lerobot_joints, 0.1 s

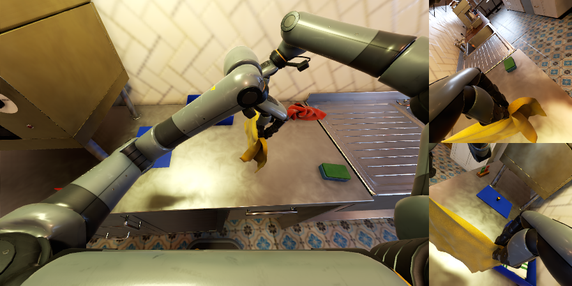R joints 91 62 -79 80 134 -72 -60, 619 -153 1130, -1 -1 -100, -2 100 -1, 0, tips 16 37 124, 24 51 125, 6 49 124, -14 43 56. L joints 58 13 -42 112 63 -90 3, 428 -161 1131, 0 1 -100, -9 100 1, 0, tips 16 -34 125, 24 -48 124, 6 -47 124, -14 -43 56. Torso joints 717. Base. Head 0 52. Camera 126 0 1466, 62 0 -78, 0 -100 0
{"right_j1.pos": 90.5, "right_j2.pos": 62.4, "right_j3.pos": -78.8, "right_j4.pos": 79.9, "right_j5.pos": 133.6, "right_j6.pos": -71.5, "right_j7.pos": -59.8, "right_grip.pos": 0, "right_thumb_x.pos": 16.4, "right_thumb_y.pos": 37.4, "right_thumb_z.pos": 123.8, "right_index_x.pos": 23.8, "right_index_y.pos": 51.4, "right_index_z.pos": 125.2, "right_middle_x.pos": 5.6, "right_middle_y.pos": 49.4, "right_middle_z.pos": 124.2, "right_ring_x.pos": -13.5, "right_ring_y.pos": 42.5, "right_ring_z.pos": 56.5, "left_j1.pos": 57.9, "left_j2.pos": 13.0, "left_j3.pos": -41.7, "left_j4.pos": 112.1, "left_j5.pos": 63.3, "left_j6.pos": -90.3, "left_j7.pos": 3.2, "left_grip.pos": 0, "left_thumb_x.pos": 15.7, "left_thumb_y.pos": -34.0, "left_thumb_z.pos": 124.7, "left_index_x.pos": 23.6, "left_index_y.pos": -48.2, "left_index_z.pos": 124.1, "left_middle_x.pos": 5.6, "left_middle_y.pos": -47.2, "left_middle_z.pos": 124.1, "left_ring_x.pos": -13.5, "left_ring_y.pos": -42.6, "left_ring_z.pos": 56.4, "t1.pos": 717.4, "forward.pos": 0.0, "left.pos": 0.0, "turn_left.pos": 0.0, "pan.pos": -0.1, "tilt.pos": 51.5}

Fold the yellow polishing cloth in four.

{"right_j1.pos": 89.2, "right_j2.pos": 64.1, "right_j3.pos": -79.0, "right_j4.pos": 83.1, "right_j5.pos": 133.1, "right_j6.pos": -69.6, "right_j7.pos": -59.7, "right_grip.pos": 0, "right_thumb_x.pos": 21.5, "right_thumb_y.pos": 70.4, "right_thumb_z.pos": 108.0, "right_index_x.pos": 22.9, "right_index_y.pos": 33.6, "right_index_z.pos": 117.3, "right_middle_x.pos": 5.6, "right_middle_y.pos": 35.3, "right_middle_z.pos": 115.5, "right_ring_x.pos": -13.4, "right_ring_y.pos": 42.6, "right_ring_z.pos": 56.4, "left_j1.pos": 56.0, "left_j2.pos": 13.2, "left_j3.pos": -43.5, "left_j4.pos": 113.9, "left_j5.pos": 61.8, "left_j6.pos": -89.4, "left_j7.pos": 4.1, "left_grip.pos": 0, "left_thumb_x.pos": 20.9, "left_thumb_y.pos": -71.4, "left_thumb_z.pos": 107.2, "left_index_x.pos": 22.5, "left_index_y.pos": -31.4, "left_index_z.pos": 115.9, "left_middle_x.pos": 5.6, "left_middle_y.pos": -33.0, "left_middle_z.pos": 114.9, "left_ring_x.pos": -13.3, "left_ring_y.pos": -41.8, "left_ring_z.pos": 56.8, "t1.pos": 717.3, "forward.pos": 0.0, "left.pos": 0.0, "turn_left.pos": 0.0, "pan.pos": -0.1, "tilt.pos": 51.5}
